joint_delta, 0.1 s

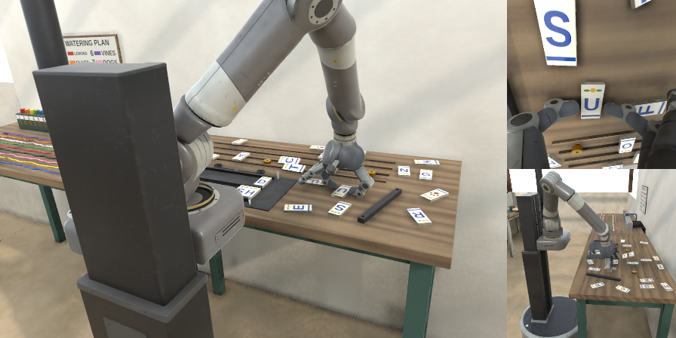R joints 76 39 53 121 -52 36 -87, 507 -221 867, 22 6 -97, 14 99 10, 39, tips 0 -32 157, 30 125 157, 0 30 160, -30 124 158. Torso joints 732. Base. Camera -522 -505 1382, 80 46 -38, 47 -88 -6

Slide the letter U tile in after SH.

R501503500500501500498491t500504501i500500500m500495500r500501499 B500500500
